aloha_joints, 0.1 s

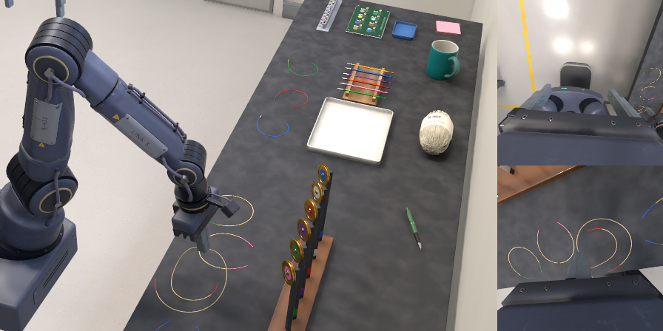R joints 36 -9 -43 124 -7 34 24, 113 -523 940, 12 -14 -98, -97 18 -15, 0. L joints -57 31 -14 56 -7 108 42, 376 -39 1254, 0 0 -100, 0 -100 0, 110. Torso joints 509. Camera -1044 -872 2069, 78 18 -61, 28 -96 7
[-0.994, 0.545, -0.249, 0.971, -0.128, 1.885, 0.739, 1.00, 0.623, -0.164, -0.757, 2.160, -0.124, 0.601, 0.423, 0.00, 0.509]

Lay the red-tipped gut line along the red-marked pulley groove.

[-0.994, 0.545, -0.249, 0.971, -0.128, 1.884, 0.740, 1.00, 0.668, -0.333, -0.689, 2.198, -0.172, 0.585, 0.511, 0.00, 0.509]
